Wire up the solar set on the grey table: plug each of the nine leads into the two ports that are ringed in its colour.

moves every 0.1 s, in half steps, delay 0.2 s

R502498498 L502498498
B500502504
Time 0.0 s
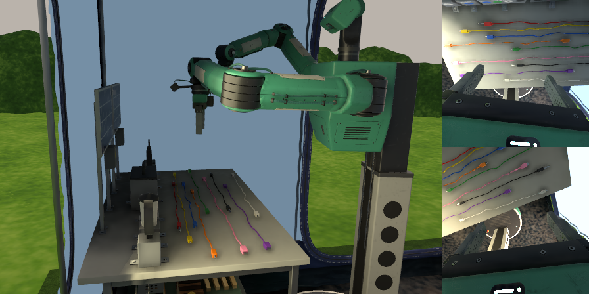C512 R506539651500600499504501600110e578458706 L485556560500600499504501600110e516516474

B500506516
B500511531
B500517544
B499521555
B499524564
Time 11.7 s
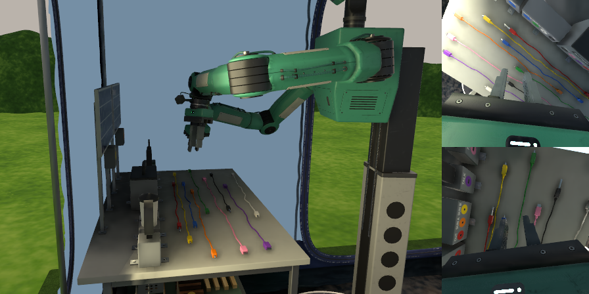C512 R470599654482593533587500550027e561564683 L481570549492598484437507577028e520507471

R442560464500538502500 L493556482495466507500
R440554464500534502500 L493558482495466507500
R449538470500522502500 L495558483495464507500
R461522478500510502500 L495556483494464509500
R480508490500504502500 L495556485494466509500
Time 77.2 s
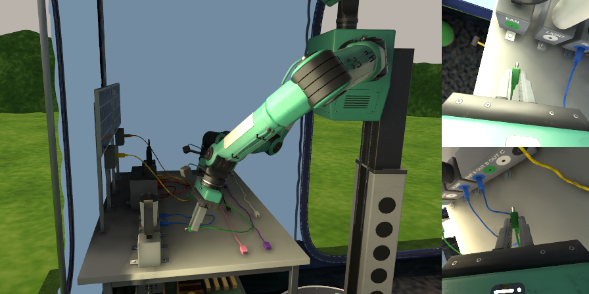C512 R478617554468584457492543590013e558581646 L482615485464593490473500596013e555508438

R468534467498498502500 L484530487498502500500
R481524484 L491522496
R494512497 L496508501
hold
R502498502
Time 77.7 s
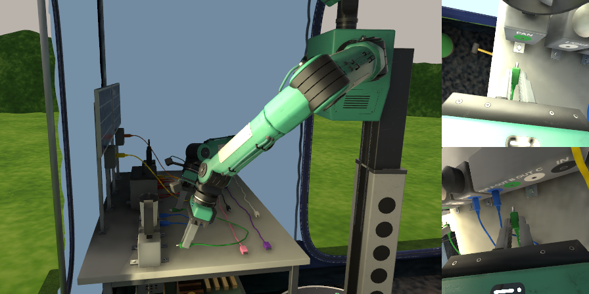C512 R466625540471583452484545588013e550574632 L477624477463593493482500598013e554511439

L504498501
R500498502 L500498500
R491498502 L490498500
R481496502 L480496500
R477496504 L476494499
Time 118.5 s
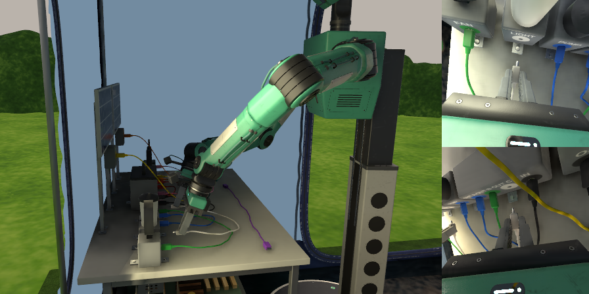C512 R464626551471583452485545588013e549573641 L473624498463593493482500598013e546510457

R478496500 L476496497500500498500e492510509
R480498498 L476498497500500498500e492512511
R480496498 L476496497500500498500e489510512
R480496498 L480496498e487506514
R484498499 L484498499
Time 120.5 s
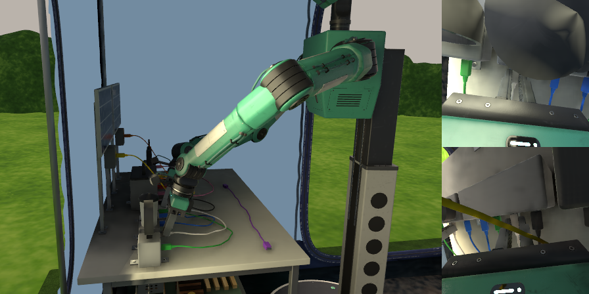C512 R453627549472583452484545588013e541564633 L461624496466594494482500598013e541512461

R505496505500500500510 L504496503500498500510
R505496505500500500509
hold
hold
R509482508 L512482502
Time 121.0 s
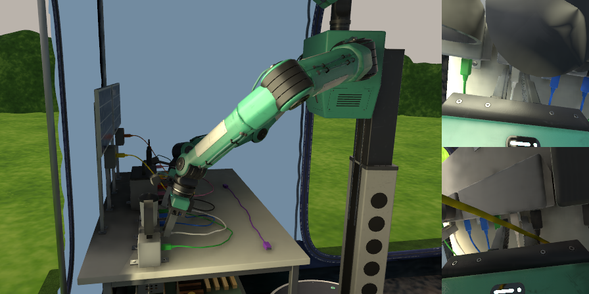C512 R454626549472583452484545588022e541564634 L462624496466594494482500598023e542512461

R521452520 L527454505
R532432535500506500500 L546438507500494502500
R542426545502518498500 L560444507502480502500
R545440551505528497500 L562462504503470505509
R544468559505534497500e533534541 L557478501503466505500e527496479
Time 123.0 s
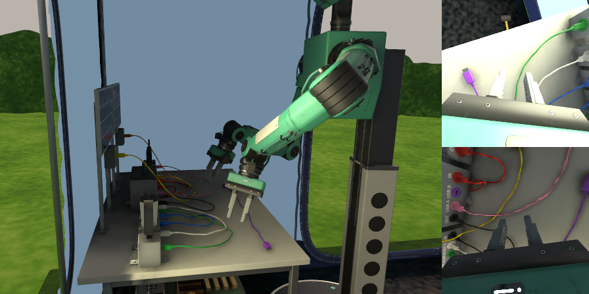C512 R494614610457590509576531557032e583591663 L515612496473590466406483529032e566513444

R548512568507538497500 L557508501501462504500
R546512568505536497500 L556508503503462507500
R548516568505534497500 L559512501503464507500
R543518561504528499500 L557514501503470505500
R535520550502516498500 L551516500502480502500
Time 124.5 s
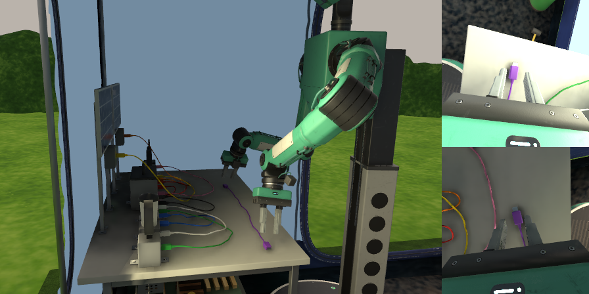C512 R512626638476592532595515528032e601593671 L538625495495592461403486480032e569522445

R500532502 L502526500
R502522500 L502516500
R502510500 L502508502
hold
R502500502
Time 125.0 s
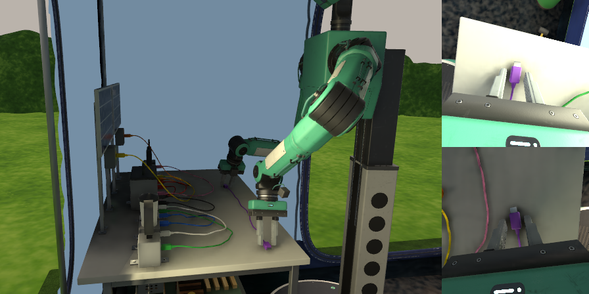C512 R511634638479592532594510532032e600593671 L538632495498592462403490480032e567525447

R502498502500500500468 L502498502500500500468
hold
hold
hold
R502496500 L502492500
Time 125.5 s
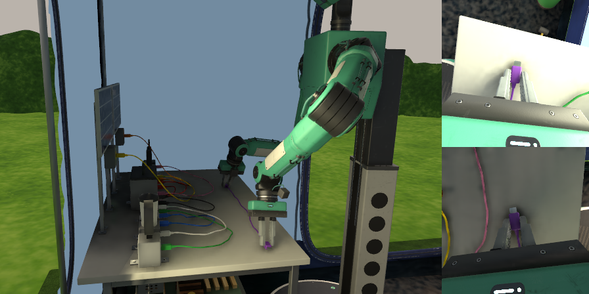C512 R511634639479592532594510532017e600593671 L537632495498592462403490480017e566525448

R502474502500498500500e491500506 L499466504
R499450504500496500500e484498509 L494438509500504500500
R490436508502488500500e475494515 L479428533498514500500
R479436514502478500500e466492526 L463432556498522500500
R466450520502470498500 L447454571498530498500
R457464522502468498500 L440476580498536498500
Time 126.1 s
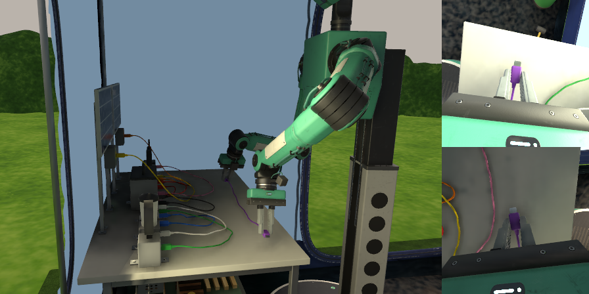C512 R510625639477592532592510537017e597593673 L535621498496592462402489485017e566521446

R455474524502468498500 L439490584498538498500
R452482527502468498500 L439494584498538498500e425512561
R450490527502468498500 L441496586498538500500e426508565
R450494527502468498500 L441496586498538500500
R450496527502468500500 L441496584500536498500
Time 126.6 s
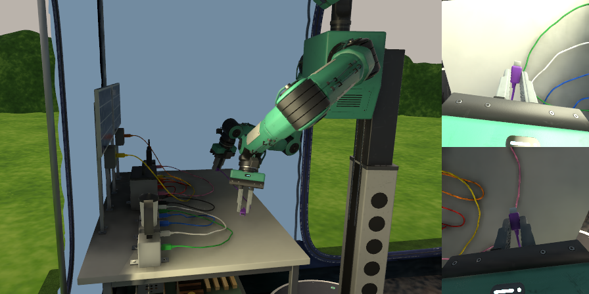C512 R496616645469592525575508565017e585588685 L517614521485592463403492522017e544524462

R450498527502468500500 L439496584500536498500
R450500527502468498500 L441496584498538500500
R450498527502468498500 L441496586498538500500
R450498525502468498500e465472534 L439496586500538498500
R450498525502468498500 L441496584500538498500
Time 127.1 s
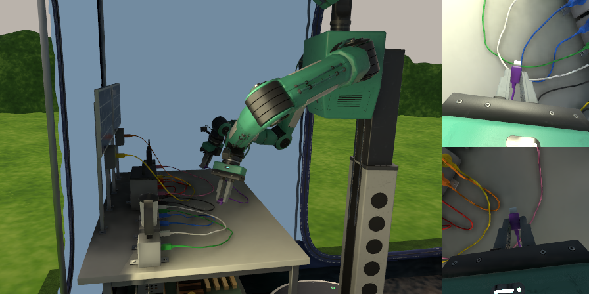C512 R482616653464592516552505585017e577582695 L500614545474592469416495555017e529525481

R450498525502468500500 L441496584500538500500
R452498525502468500500 L441496584498538500500
R452498525502468498500 L443496585498538498500
R450498525502468498500 L441496584500536498500
R450500525502468500500 L441496582500536500500
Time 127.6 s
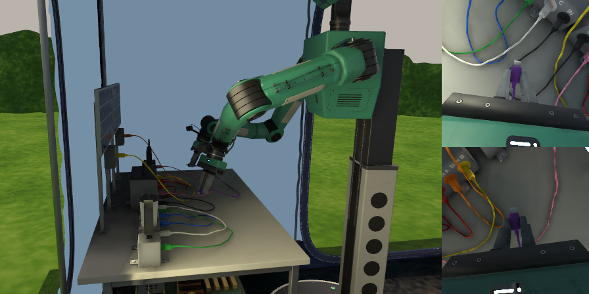C512 R469616659462592508526503596017e570576701 L484614566467592478438497579017e521524496

R451502521502468500500 L441496582500538500500
R449508521502468498500 L439502582498538500500
R450514519502470498500 L438510578498534500500
R450524515502476500500 L441526562500524500500
R455534510502484500500 L447538541502514500500
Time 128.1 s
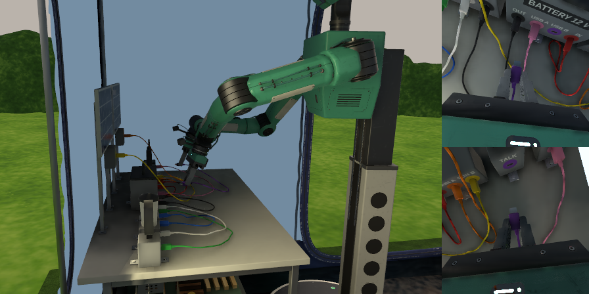C512 R454618666462593497495501600017e560569704 L467614590463592489470500595017e515523516

R469532502 L464538517
R482522497 L482530501
R494510497 L495516495
R500500498 L501504496500500500500
hold
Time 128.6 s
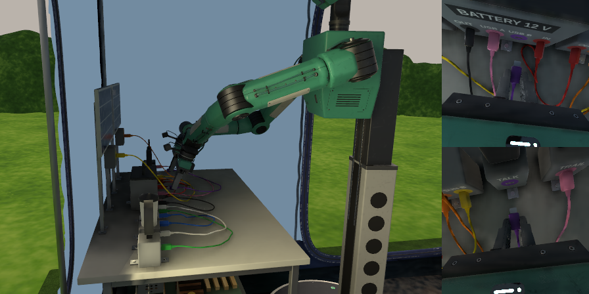C512 R443626668463593493482500598017e552566700 L455623600463593493482500598017e515529531

hold
hold
hold
R503496496 L503498496
R501496494 L503498494
hold
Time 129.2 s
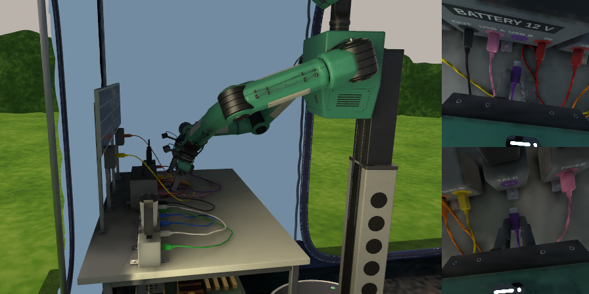C512 R443627668463593493482500598017e552566699 L454624600463593493482500598017e515529531

hold
hold
R494496499500500498500 L493498495500500498500
R486496499501500496500 L485498493
R482496497501500496500 L481498492500500498500
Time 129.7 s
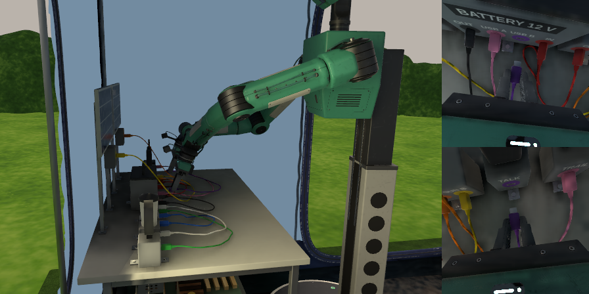C512 R443627667463593493482500598017e552566699 L455624599463593493482500598017e515529531

R482498497501500496500 L483498493500500498500
R482496497 L483498493
R485496495 L485498493
R493496497 L493496497
L498496498
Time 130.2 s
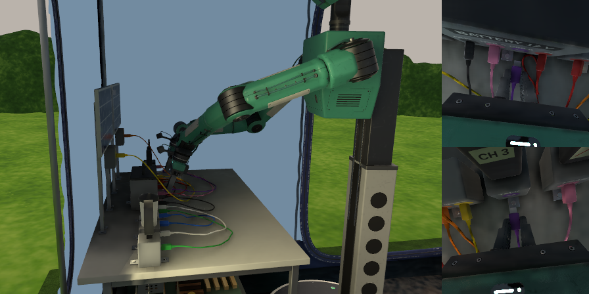C512 R438627667467594494482500598017e545563694 L449624598465594494482500598017e515530533

hold
R502498498
R500498498
R494498497 L496498499
R487500495 L488498498
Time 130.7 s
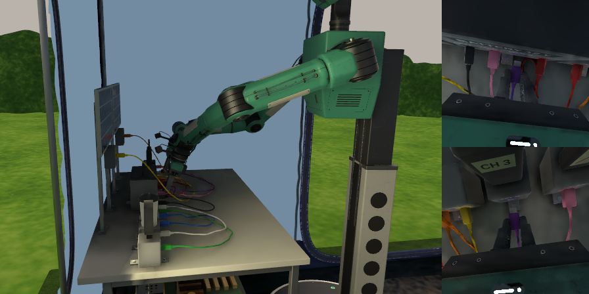C512 R437627667466594494482500598017e545563694 L448624598465593494482500598017e515530533

R485500495 L486498497
R486496497 L489498496
R489494496502500502500 L487496493
R487494493499500504500 L487496491500500502500
R483492493499500506500 L482496490499500504500
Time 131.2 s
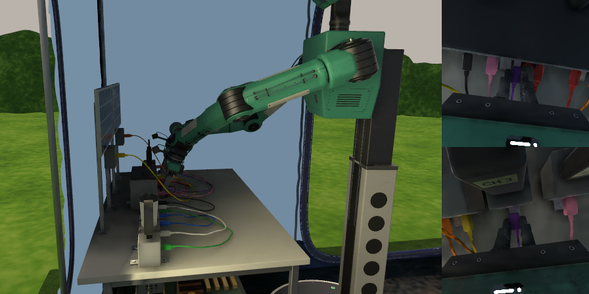C512 R433627666467594494482500598017e542562691 L445624598465594494482500598017e516530535

R479490492 L476496489
R479490492499500506500 L476496487499498506500
R477488492498498508500 L474496487
hold
R487488493 L484496489
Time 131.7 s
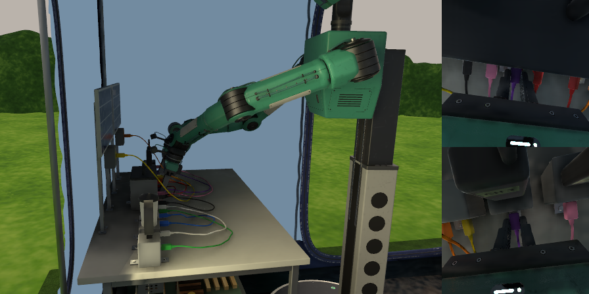C512 R432627666466594494482500598017e539560688 L443624597466594494482500598017e516531537

R498492498499500504500 L495496495499500504500
R508494500500500500500 L504496499500500502500
R510494500 L506496499
R508494500500500500500
L505496497500500500500
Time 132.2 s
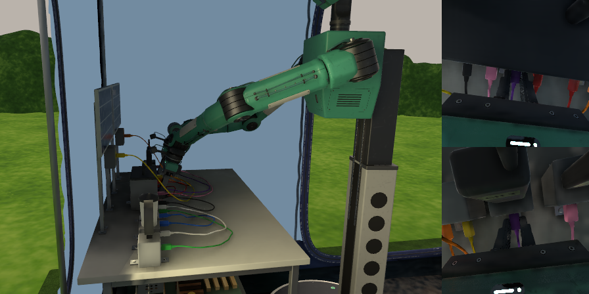C512 R431627666466594494482500598017e540561689 L443624597466594493482500598017e516530536

hold
hold
R504496499
hold
hold
L506496499
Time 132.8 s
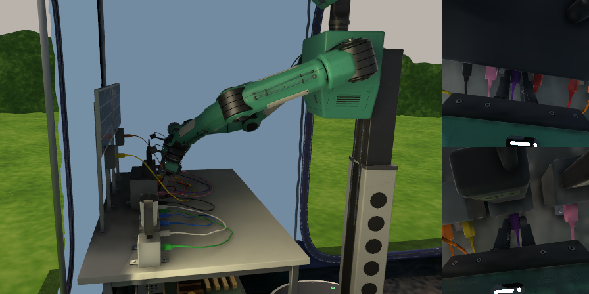C512 R431627666466594493482500598017e540561690 L443624597465594493482500598017e516530536

R504496499
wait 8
R502496498500500500510 L506496499500500500510
hold
hold
hold
R511486498 L508488500
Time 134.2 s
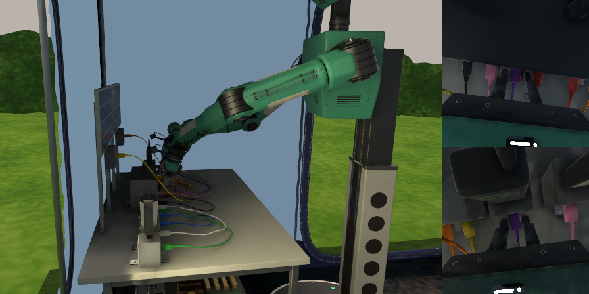C512 R431627666466594493482500598027e540561689 L443624597465593493482500598027e516530536

R526462501 L520464502
R542440506 L534440504
R554430506 L551430508
R562430506500500502518 L563430510500500500518
R568436507 L569436511
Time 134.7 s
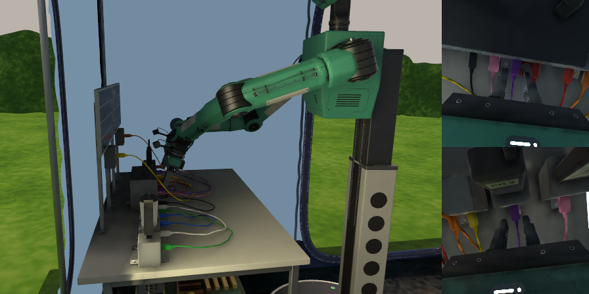C512 R437618667466594494482500598027e547562698 L448615598465593493482500598027e513523529

R571444510500500502500 L573444512500500502500
R569452509 L573452510
R564462508500498502500 L565460511
R550470506 L549470508
R532480502 L534482504500500500500
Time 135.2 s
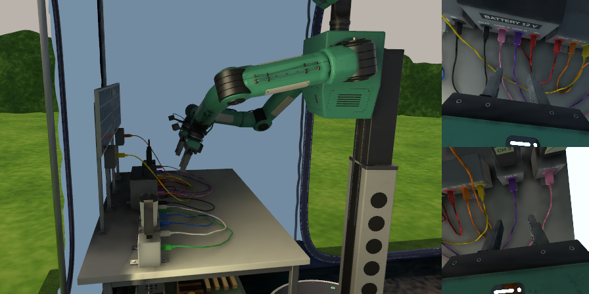C512 R455603670464593494482500598045e560564712 L467599602463593493482500598045e512513521

R514492501
hold
hold
hold
hold
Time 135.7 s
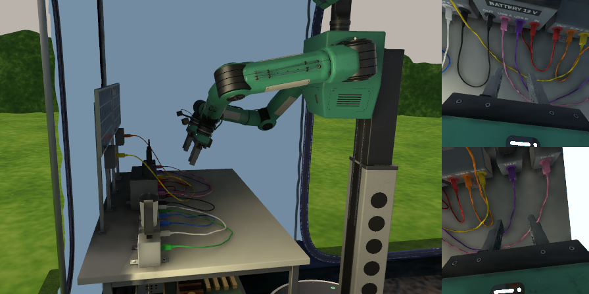C512 R460600671463593493482500598045e563563715 L473596603463593493482500598045e511512521

hold
R504498499 L504496499
hold
L502498498
hold
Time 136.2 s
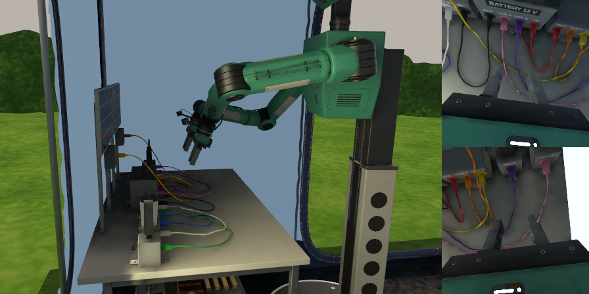C512 R461600671463593493482500598045e563563715 L473596603463593493482500598045e511512521

hold
L494508470502500500481
L485520438
L479528417500500500500
L477532408
L475534406
